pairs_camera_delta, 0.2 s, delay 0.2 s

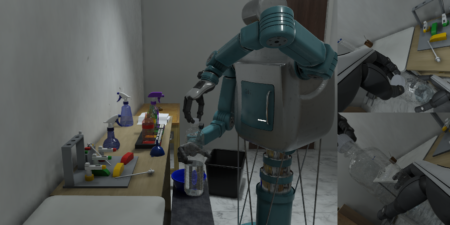R 103 161 1070, 43 19 -88, -90 10 -42, 70, tips 13 2 126, 20 98 127, 4 77 126. L 92 21 1060, 1 98 21, 74 -14 65, 22, tips 14 -27 124, 24 -64 125, 6 -65 125. Base. Camera 1225, -2 -98 -21

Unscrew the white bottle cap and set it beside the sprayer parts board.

R: position x=-3 y=+0 z=-1 rotation rx=-0.3 ry=+9.3 rz=+1.9 grip=-15 thumb thumb_x=+1 thumb_y=+11 thumb_z=+1 index index_x=+0 index_y=-4 index_z=+1 middle middle_x=+0 middle_y=-5 middle_z=-1 | L: position x=+1 y=-3 z=+1 rotation rx=-0.5 ry=-35.9 rz=-7.6 grip=-15 thumb thumb_x=+3 thumb_y=-19 thumb_z=-6 index index_x=-2 index_y=+9 index_z=-3 middle middle_x=+0 middle_y=+9 middle_z=-4 | base forward=+0 left=+0 turn_left=+0.0
